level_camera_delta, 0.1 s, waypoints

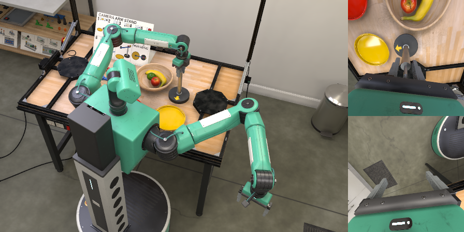R 381 1399 730, 0 100 0, -84 0 55, 110. L 87 1391 1548, 0 100 0, 60 0 80, 34. Base. Camera 1584, 3 75 66, 100 -4 0

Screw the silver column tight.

R499500500500500500500 L500500500500500500500 B500500500
